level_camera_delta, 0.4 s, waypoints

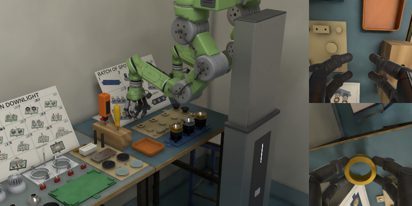R 129 943 2336, 0 100 1, 59 1 -81, 38, tips 19 -27 146, 18 28 146, -18 29 146, -18 -28 146. L -83 880 1909, 0 100 0, -66 0 -75, 28, tips 18 22 147, 18 -22 146, -18 -22 146, -18 22 147. Base. Camera 995, 0 39 92, 100 0 0

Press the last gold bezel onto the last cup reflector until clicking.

R540469368500521500485t499518494i500473490m500473490r500528490 L500500499500500500501t500499499i500500500m500500500r500500500 B500500500
